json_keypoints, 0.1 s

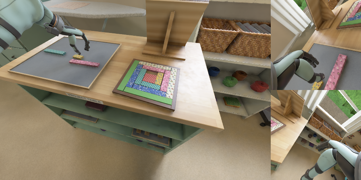R 405 -334 985, -1 10 -99, 82 -56 -7, 81, tips 13 -10 103, 18 89 104, 3 90 105. L 770 242 842, -1 -1 -100, -83 56 0, 29, tips 13 -18 104, 18 -61 105, 3 -60 105. Base. Camera 327 0 1089, 64 0 -77, 0 -100 0
{"right": {"points": [406.0, -346.5, 1104.0, 363.6, -305.7, 988.0, 446.3, -362.5, 981.3], "thumb": [12.6, -10.3, 103.3], "index": [17.8, 89.0, 104.3], "middle": [3.4, 89.6, 105.3]}, "left": {"points": [770.8, 242.8, 961.8, 749.6, 255.9, 841.8, 790.6, 228.4, 841.8], "thumb": [12.6, -18.3, 104.3], "index": [17.5, -60.6, 105.3], "middle": [3.1, -60.2, 105.1]}, "base": [0.0, 0.0, 0.000]}

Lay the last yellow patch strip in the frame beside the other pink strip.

{"right": {"points": [406.1, -346.6, 1104.0, 363.6, -305.9, 988.0, 446.4, -362.7, 981.4]}, "left": {"points": [784.7, 274.8, 957.0, 762.7, 285.9, 837.0, 807.0, 264.4, 837.1], "thumb": [12.7, -18.7, 104.4], "index": [17.5, -60.0, 105.2], "middle": [3.1, -60.0, 105.1]}}
